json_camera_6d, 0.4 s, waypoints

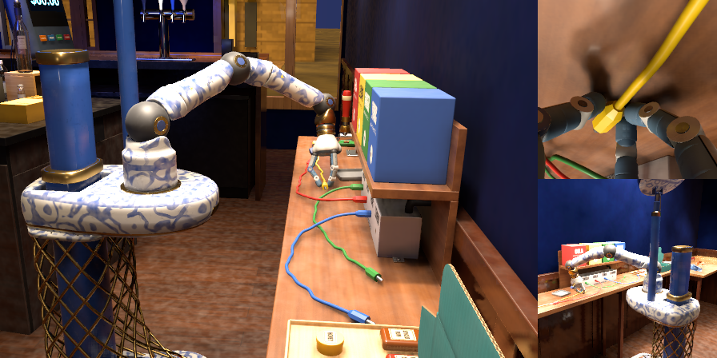R 189 9 1638, 4 99 -14, 100 -5 -7, 13, tips 0 -29 147, 6 3 148, -7 3 148. Base. Camera 503, 1 -96 -29
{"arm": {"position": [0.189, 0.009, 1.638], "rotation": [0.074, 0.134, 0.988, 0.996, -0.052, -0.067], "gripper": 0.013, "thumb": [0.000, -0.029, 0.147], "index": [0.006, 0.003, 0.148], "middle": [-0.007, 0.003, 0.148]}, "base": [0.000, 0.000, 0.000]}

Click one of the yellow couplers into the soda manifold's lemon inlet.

{"arm": {"position": [0.190, 0.012, 1.638], "rotation": [0.074, 0.134, 0.988, 0.996, -0.054, -0.067], "gripper": 0.033, "thumb": [0.000, 0.004, 0.129], "index": [-0.032, -0.019, 0.109], "middle": [0.032, -0.019, 0.108]}, "base": [0.000, 0.000, 0.000]}
